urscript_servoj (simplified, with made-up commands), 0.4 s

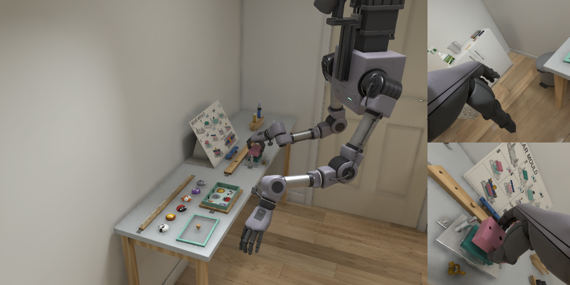R joints -16 5 98 -42 -54 47, 377 -402 73, 0 -34 -94, 84 -52 19, 53, tips 13 11 124, 23 78 125, 5 79 125, -12 43 56, -28 40 50. L joints 22 10 69 -15 -62 44, 590 425 117, 2 0 -100, -74 -67 -1, 96, tips 15 12 123, 26 -105 124, 5 -106 125, -16 -106 122, -40 -102 103. Torso joints 648. Base. Camera 867 1490 1048, -12 -90 -43, -99 14 -2
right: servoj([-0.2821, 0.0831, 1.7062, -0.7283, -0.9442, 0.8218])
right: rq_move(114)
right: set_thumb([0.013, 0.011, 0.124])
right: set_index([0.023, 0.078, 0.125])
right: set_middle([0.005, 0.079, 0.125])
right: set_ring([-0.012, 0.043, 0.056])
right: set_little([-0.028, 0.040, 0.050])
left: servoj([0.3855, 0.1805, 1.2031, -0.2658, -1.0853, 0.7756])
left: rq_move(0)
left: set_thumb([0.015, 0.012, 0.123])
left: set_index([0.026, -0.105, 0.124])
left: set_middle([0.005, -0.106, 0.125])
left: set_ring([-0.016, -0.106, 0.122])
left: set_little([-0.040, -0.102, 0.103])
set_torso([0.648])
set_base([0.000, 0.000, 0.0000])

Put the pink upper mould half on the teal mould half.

right: servoj([-0.2718, 0.0836, 1.6663, -0.7423, -0.9220, 0.8454])
right: rq_move(153)
right: set_thumb([0.017, 0.041, 0.118])
right: set_index([0.022, 0.063, 0.122])
right: set_middle([0.005, 0.063, 0.121])
